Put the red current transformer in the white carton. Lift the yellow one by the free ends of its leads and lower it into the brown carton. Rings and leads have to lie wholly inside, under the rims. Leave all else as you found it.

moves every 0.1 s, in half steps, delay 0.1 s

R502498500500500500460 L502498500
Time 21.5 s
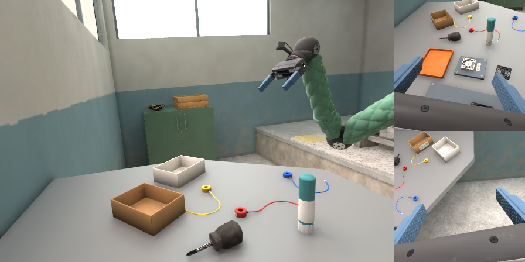C512 R565512458430561464457504590110e667578522 L548533280450541576586533539110e679565191

R499500492502502502460
R494502481508504501460
R486506456510506498478
R475512429509510494500e434470494
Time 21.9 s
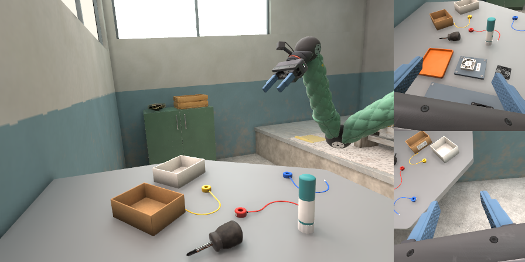C512 R563513456429562467459501591060e666577523 L548533280450541576586533539110e679565191

R463520405506516489500e404474475
R458522392506518487500e384480452
R455524384503518485500e371488428
R454524378503520485500e367498406 L504496499
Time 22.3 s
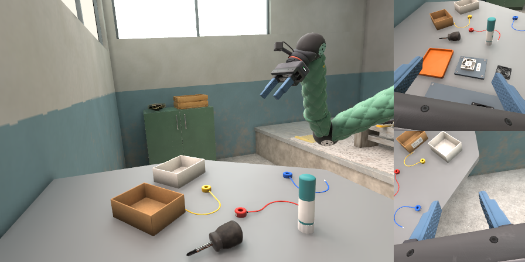C512 R555518436431569478469500595060e648571519 L548533280450541576586533539110e679565191

R454524380503520485500e375492403
R456522378503520485500e383470415
R457524384503518485500e396452431
R455524384501518486500e403430446
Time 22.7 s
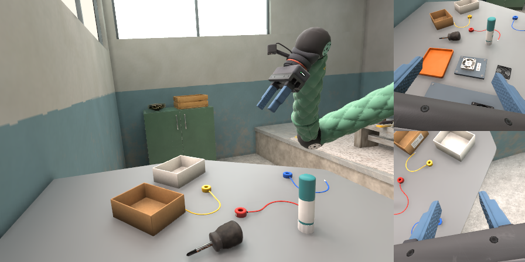C512 R545523411437577490484500599060e623568501 L548533280450541576586533539110e679565191

R452526379499520484500e400406453 L503496504
R453526385499520484500e406394454
R454526382499518482500e409392443 L503496504
R454524382499518482500e413388432
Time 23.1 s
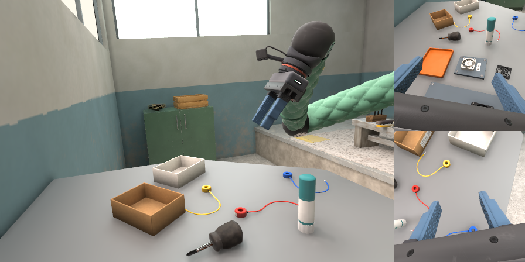C512 R535530386445584499498499600060e602549491 L548533280450541576586533539110e679565191

R454524382497520484500e419388425
R456524390497518484500e429384421 L502496502
R460520404496516487500e444406425
R471512428496512489500e461450430
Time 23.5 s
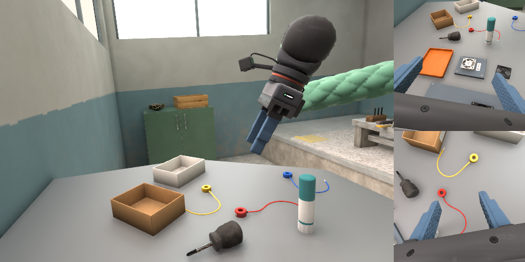C512 R525535362455589507512498599060e585525476 L548533280450541576586533539110e679565191

R483508452497508492500
R494504477
R499500494
hold
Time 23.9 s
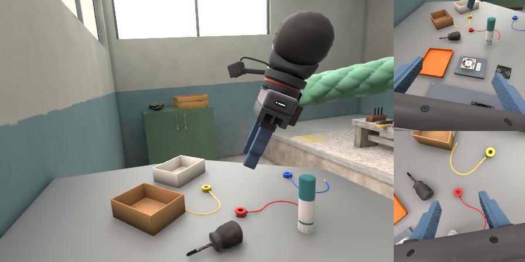C512 R521538353460591508517499599060e580518466 L548533280450541576586533539110e679565191

hold
R502496502498500500500
hold
R500502502498500500482
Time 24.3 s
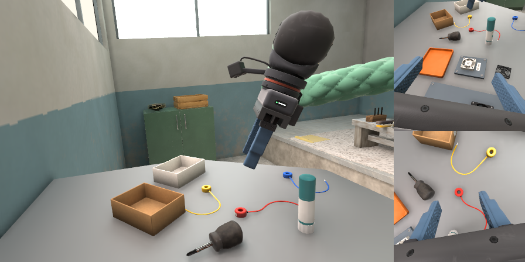C512 R521537353460591507517500599060e580519466 L549533280450541576586533539110e680565191

R496510501
R490522500498502500500
R484538499
R484556499500504500500
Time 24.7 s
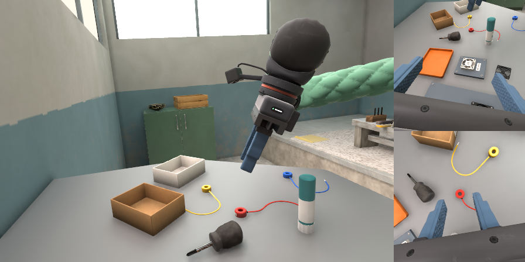C512 R520541353460591506518501598042e580520466 L548533280450541576586533539110e679565191

R484570499
R486572499500502500500
R494570501
R498556502
